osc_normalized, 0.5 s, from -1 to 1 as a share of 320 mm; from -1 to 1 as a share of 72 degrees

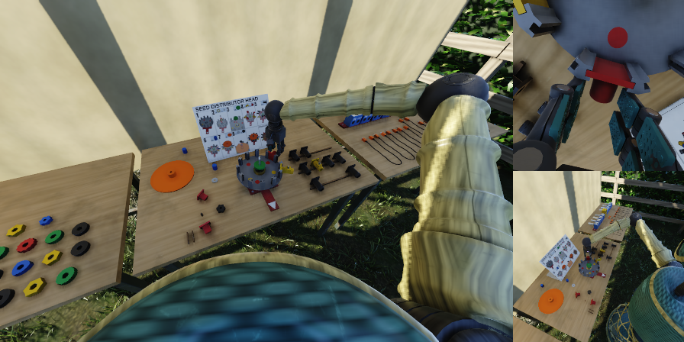R 789 -147 914, 13 -12 -99, 68 73 0, 40. Base. Head -4 48. Camera 129 -6 1493, 67 -4 -74, -6 -100 0

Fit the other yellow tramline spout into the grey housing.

[-0.045, -0.202, 0.093, 0.035, 0.016, -0.474, 0.10, 0.000, 0.000, 0.000, 0.000, 0.000]
